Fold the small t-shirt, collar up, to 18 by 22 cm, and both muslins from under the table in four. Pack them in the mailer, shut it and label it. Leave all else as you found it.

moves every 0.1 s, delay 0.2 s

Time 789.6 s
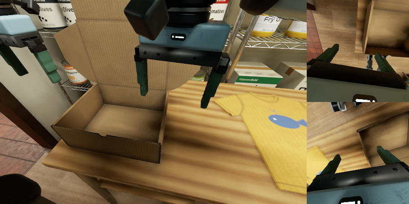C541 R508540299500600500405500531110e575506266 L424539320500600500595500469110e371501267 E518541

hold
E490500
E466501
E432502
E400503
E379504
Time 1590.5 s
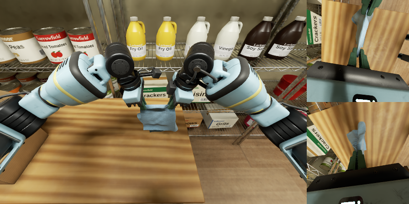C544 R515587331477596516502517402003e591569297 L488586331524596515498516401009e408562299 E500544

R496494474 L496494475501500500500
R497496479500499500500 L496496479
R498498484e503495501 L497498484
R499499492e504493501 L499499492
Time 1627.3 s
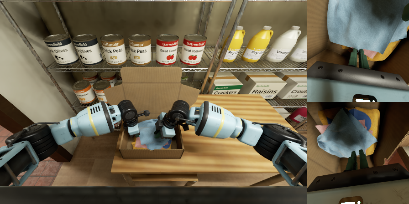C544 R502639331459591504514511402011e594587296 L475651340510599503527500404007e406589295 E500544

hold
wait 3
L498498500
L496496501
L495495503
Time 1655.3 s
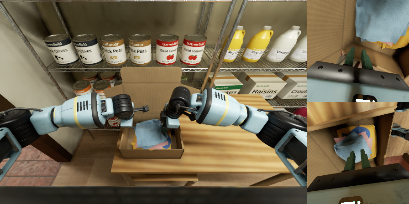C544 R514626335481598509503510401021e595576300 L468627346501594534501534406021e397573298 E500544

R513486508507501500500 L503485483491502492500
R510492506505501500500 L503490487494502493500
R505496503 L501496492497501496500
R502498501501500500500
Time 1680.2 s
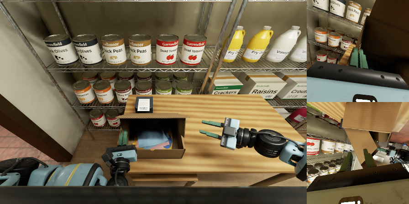C544 R551611327416529546470547417034e641569244 L464618326490501599599491510003e395603275 E500544

R494482494507485500500
R493482494507485502500
R491481494507486505500
R489479494507487507500
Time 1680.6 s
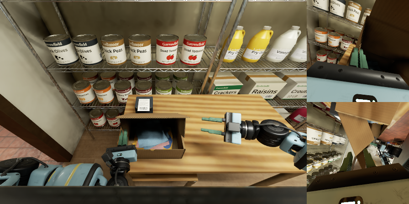C544 R548603324407524529488555418034e641570246 L464618326490501599599491510003e395603275 E500544

R486477495507488509500
R483475495507488509500
R481475494507487509500
R482477494507488508500
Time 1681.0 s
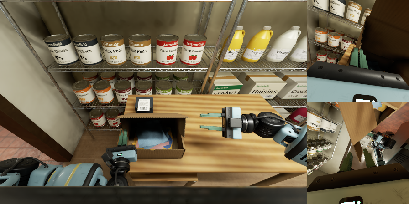C544 R542593322401510513496563422034e638576251 L464618326490501599599491510003e395603275 E500544

R486481496505491506500
R491487497503495504500
hold
R499499500
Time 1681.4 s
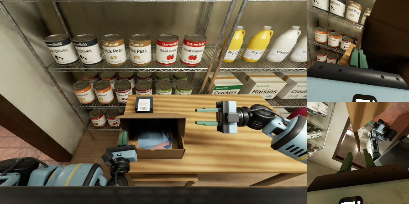C544 R536585320400500500500569427034e634580256 L465618326490501599599491510003e395603275 E500544

R500500501500500500500
hold
R499501499
R497503498501500500500
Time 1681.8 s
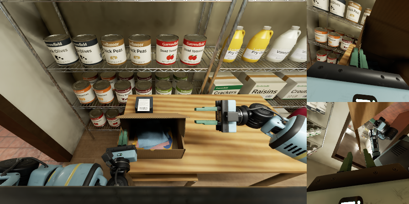C544 R536585320400500499500569427034e634580256 L464618326490501599599491510003e395603275 E500544

R494503498502500500494
R489502498
R487500499500500500494
R487500500
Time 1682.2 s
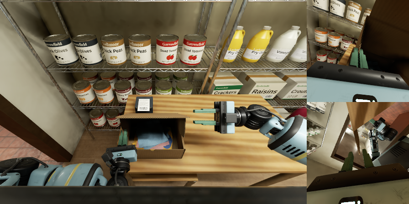C544 R533586319400500499500570429028e633582257 L464618326490501599599491510003e395603275 E500544

R488500501500500500493
R491500500
R494500500
hold
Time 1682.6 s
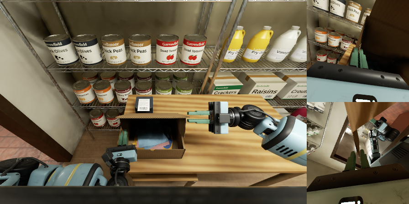C544 R528585319400500499500570429015e631583259 L465618326490501599599491510003e395603275 E500544

hold
R501500500500500500494
hold
hold
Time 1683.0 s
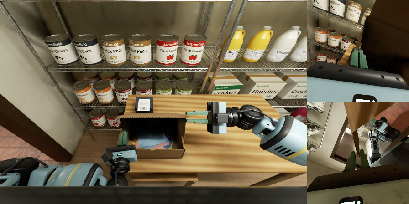C544 R528585319400500499500570429008e631584259 L464618326490501599599491510003e395603275 E500544

R500500501500500500492
hold
hold
hold
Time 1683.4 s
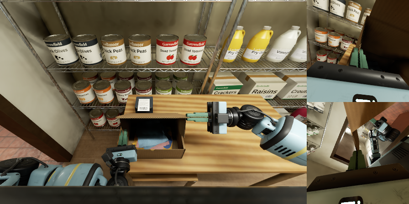C544 R528585319400500499500570428002e631584259 L464618326490501599599491510003e395603275 E500544

hold
L500501500499500499510
hold
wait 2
L500500500500500500511
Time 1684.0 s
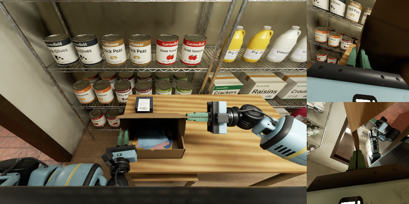C544 R528585319400500499500570428002e631584259 L464618326490502599599490510013e395603275 E500544

L500500500500501501500
L499500499500502503500
L499500490500503503500e493501491
L499500480500503503500e491507482
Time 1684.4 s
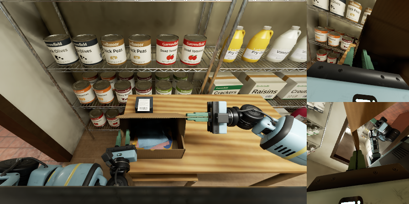C544 R528585319400500499500570429002e631584259 L464618326491502600599491510024e394603275 E500544

L499500474500503502500e492511477
L498500473500502502500e492512476
R499501499502500500500 L492500483499501501500e489504482
R499502498505500500500 L485500494498501500500
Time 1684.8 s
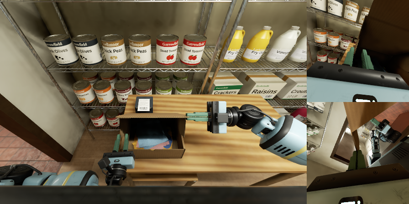C544 R528586319400500499500570429002e631584260 L464618317495502600600495505024e391607267 E500544

R500504497508500500500 L477501501497502499500
R500505496511500500500 L471503503495502498496
R500507496514500500500 L472502504494502498500
R500507496516500500500 L478502504493503498496
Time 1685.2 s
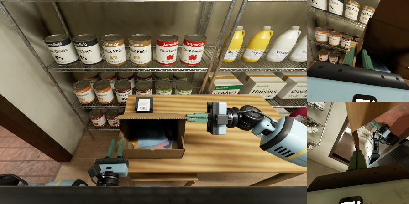C544 R528586318400500499500576435002e631585258 L456618315497506600600495503024e380601261 E500544

R500508496516500500500 L483501506492504498500e478475496
R500508496517500500500 L486500509491504498500e481474499
R500508496517500500500 L489498513491504498500
R500507497517501500500 L491496516491504498497
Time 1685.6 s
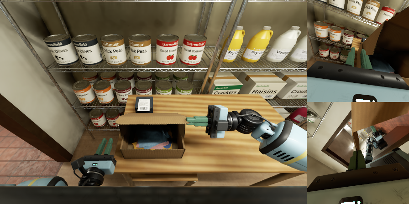C544 R528589316400500499500588453002e630588256 L447619316502517599600492499018e371590259 E500544

R500508497517501500500 L492495517490504498500
R500509497517500499500 L494494518490504497500
R500509498517500499500 L496493518490504497500
R500509498517500500500e494512493 L497493517490504498497
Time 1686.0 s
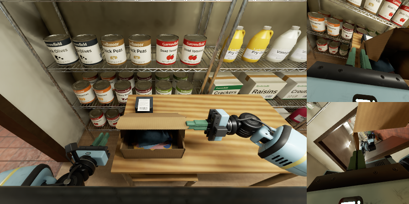C544 R528593314400500499500597475002e630591253 L444617323509530595599488494015e365580258 E500544

R500509498517501500500e494512493 L499492515491504498500
R500509498516501500500 L501492512491504497500
R499510498516500500500 L502492509490504497500
R499510499517500500500 L504489508490504498500
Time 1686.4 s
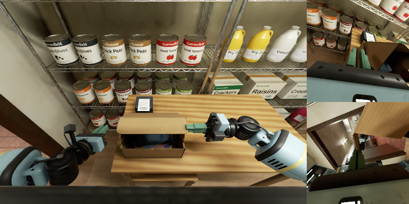C544 R528597313400500499500600498002e628595251 L443614330516542589598483491012e362572259 E500544

R500511499517500500500 L505488508490504498500
R500511499516500500500 L506487507490504498497
R500510499516500500500 L507486506490504497500
R500510500517501500500 L509486505490504497500
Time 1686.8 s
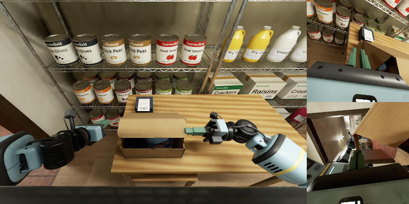C544 R528601313400500499500598522002e625599249 L444609334523554581597478488012e361566262 E500544

R500511500517501500500 L510486505491504497500
R500510501516500500500 L510487503491504498500
R500510501516500500500 L511490502490504498500e504487512
R500510501517500500500 L511492501490504498503
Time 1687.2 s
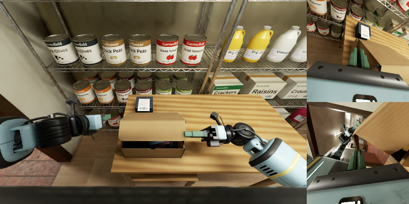C544 R528605313400500499500590544002e622603247 L448603336530564571595472486008e362561266 E500544

R500510502517500500500 L512495498490504497503
R500511501516500500500 L514498496490504497497
R500511500516501500500 L519499495490504497500
R500511501517501500500 L524500494491504498500
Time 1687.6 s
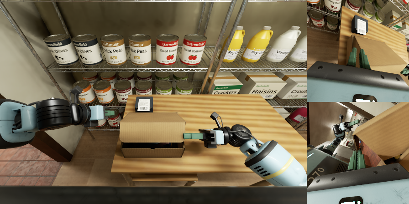C544 R528610313400500499499577564002e619606246 L453600336536572559593466485011e365558271 E500544

R500511501517500500500 L529500492491504498500
R500512501516500500500 L532500492490504497500
R500512502516500500500 L533500491490504497500
R500511502517500500500 L532500491491504498504e520499524
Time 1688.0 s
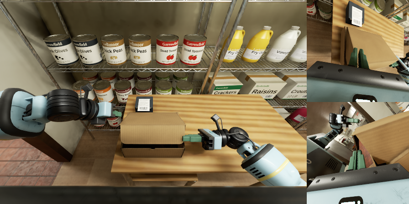C544 R528615314400500499499560580002e616610245 L464600333542578546590460484006e371558280 E500544

R500510502517500500500 L531502493492504498504e520499522
R499512502516500500500 L529505495494503498500
R499512502515500500500 L527509496495502498497
R500512500514500500500 L526515497496502499500
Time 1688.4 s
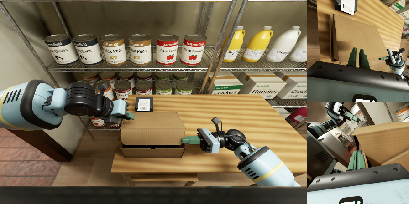C544 R528619314400500499499540592002e612613244 L478600330548581533588455485010e380559289 E500544

R500509500511501500500 L521515499497501499500
R500507500508501500500 L515512499498501499500
R500504500505500501500 L508507499
hold
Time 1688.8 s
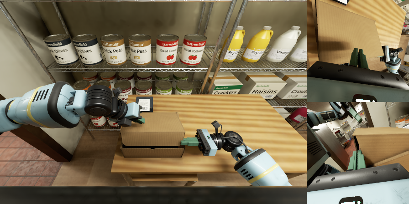C544 R528624315400501499499524597002e610615243 L488605329550582528587452486004e387563294 E500544

hold
L500500500
hold
R500499500
R500498500
hold
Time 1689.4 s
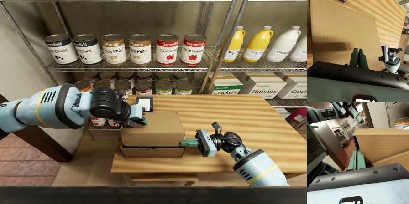C544 R528625315400500499499521598002e609615243 L489607329550582527587452485004e388563295 E500544

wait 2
R500500500502500500500 L500501501
R500502500503500500500 L500503501
R500503500503500500500 L500505500
R500504500503500500500 L500506499
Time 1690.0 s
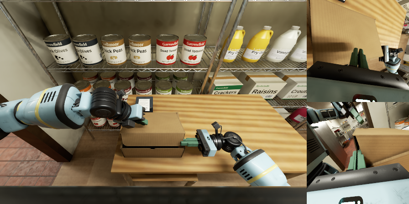C544 R528624315400500499499520598002e609615244 L489607329550582527587452485004e388564295 E500544

R500504500504500500500 L500506498
R500504500 L500505497
R500503500503500500500 L500505497
R500503500503500500500 L500505497
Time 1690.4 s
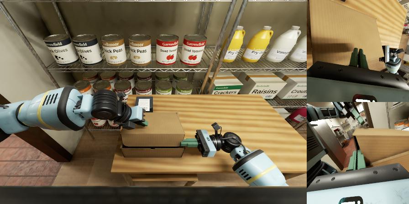C544 R528626315400500499499517599002e608616243 L489609328550582527587452485004e388565294 E500544

R500503500503500500500 L500505497
R500503500503500500500 L500505498
R500503499 L500506498
R500503499503500500500 L500506497
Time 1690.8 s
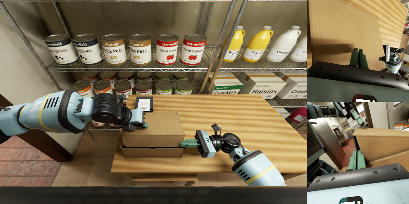C544 R528627315400500499499514599002e608616243 L489611327550582527587452485004e387566294 E500544

R500503500 L500505497
R500503500503500500500 L500505498e500499500
R500503500503500500500 L500505498
R500504500503500500500 L500504498
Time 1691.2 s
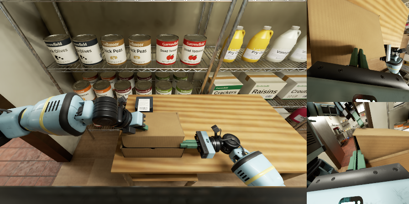C544 R528629314400500499499512599002e607617243 L489614326550582527587452485004e387567293 E500544

L500504498
hold
hold
hold
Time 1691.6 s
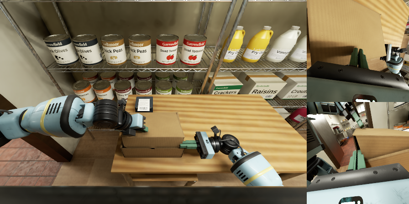C544 R528630314400500499499510600002e607617243 L489616326550582527587452485004e387568293 E500544

R500500500502500500500 L500501500
R500501500 L500503499
R500502500 L500504499
R500502500502500500500 L500505499
L500505499
R500500500500500500500 L500500500
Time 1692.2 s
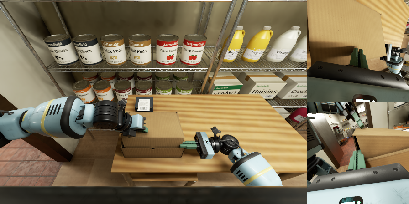C544 R528631314400500499499508600002e606617243 L489616325550582527586452485004e387568293 E500544

R500499500501500500500
hold
hold
hold
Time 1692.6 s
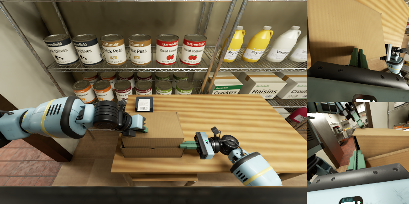C544 R528631314400501499499508600002e606617243 L489616325550582527587452485004e387568293 E500544

hold
R500499499501500501510 L500501500
R500499498
R500499497501500500500 L500502500
hold
R502500499
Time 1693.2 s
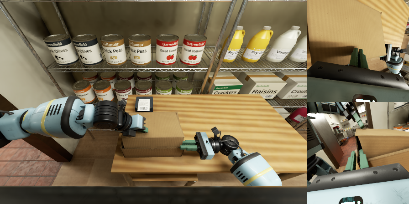C544 R528630314400500499499507600012e606617242 L489617325550582527587452485004e387569293 E500544

R504499499
R510499500
R515498500
R520497500
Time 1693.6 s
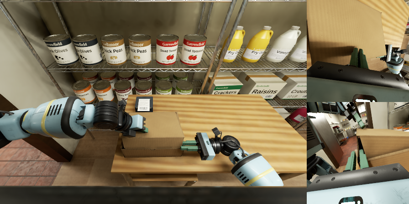C544 R529630313400500499499507600012e608617242 L490617325550582527586452485004e387569293 E500544

R523495501
R525491503 L500501500
R522489503 L500502500
R514492502
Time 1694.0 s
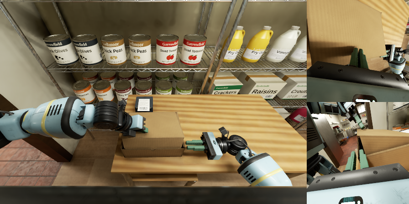C544 R538628314400500499499507600012e612614241 L489617325550582527586452485004e387569293 E500544

hold
hold
hold
hold
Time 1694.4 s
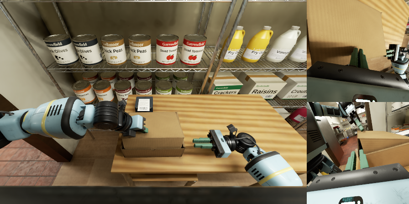C544 R543626314400500499499507600012e614613241 L489617325550582527586452485004e387569293 E500544

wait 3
L500502500
L500504499
R500501501 L500506498
L500507498
R499500500 L500506498
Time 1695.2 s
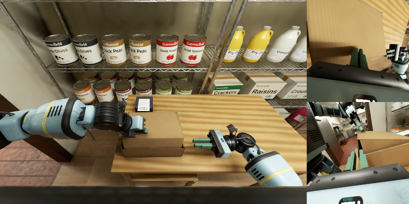C544 R543626315400500499499507600012e614613241 L489618325550582527587452485004e387570293 E500544

L500506498
L500506498
L500506498499500501500
L500506498
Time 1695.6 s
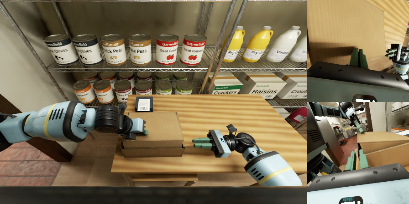C544 R543626314400500499499507600012e613613241 L489621324550582527587452485004e387571292 E500544

L500506498
L500506498
L500506498
L500506498
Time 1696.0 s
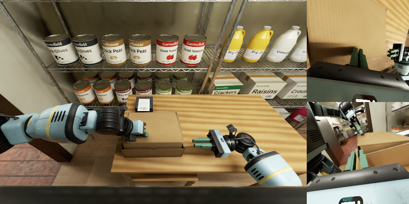C544 R543626314400500499499507600012e613613241 L489623323549583527587453486004e388572292 E500544

L500506498
L500506498
L500506498
L500506499
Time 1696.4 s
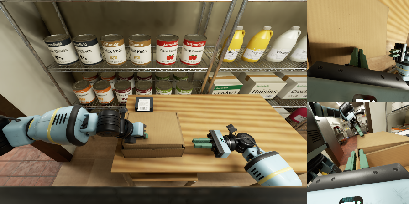C544 R543626314400500499499507600012e613613241 L489626323549583527587453486004e388574291 E500544

L500506499
L500506499
L500507499
L500507499
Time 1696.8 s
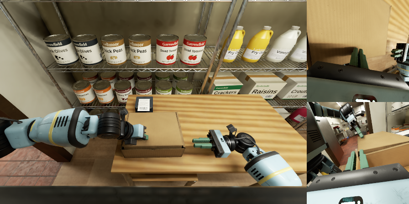C544 R543626314400500499499507600012e613613241 L489628323549583527587453485004e388575291 E500544

L500506499
L500505500
L500506500
L500506500
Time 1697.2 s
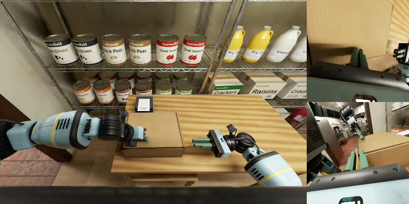C544 R543626314400500499499507600012e613613241 L489630322549583527587453485004e388577290 E500544

L500505500
L500503500
L500503500
L500503499
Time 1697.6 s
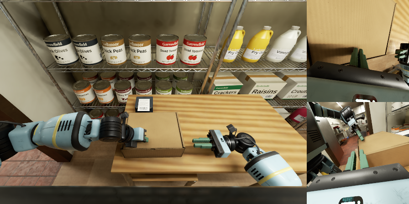C544 R543626314400500499499507600012e613613241 L489632322549583527587453485004e388578290 E500544

hold
hold
R501499500 L500499500
R502496501501500498500 L499493501e498493502
R503492502501500495503 L497486502500500499504e495489501
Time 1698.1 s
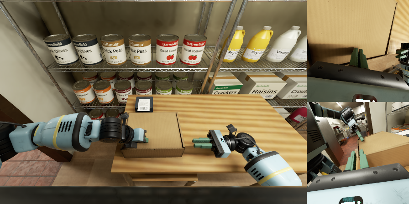C544 R543626314400500499499507600012e614613241 L489633322549583527587453486004e388578290 E500544

R503485504502500491500 L493479505499500495500e487487496
R501480507502500488495 L489476507498500491503e481486490
R498476511502501487500 L485475511497501489500e478485486
R496474515503501487500 L483475515496501488500
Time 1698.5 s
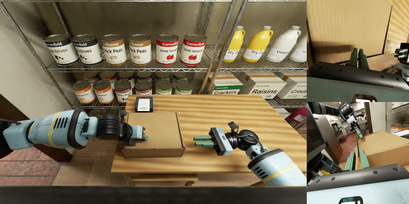C544 R544621316400510499499505600014e619608243 L487626323553581526585449486008e383573288 E500544

R496475517503500486500 L480478518496501488500
R495475518502500486500 L479480520496501488504
R494476518502500486500 L479482521496501488500
R494478518503500486503 L479484521497500488500
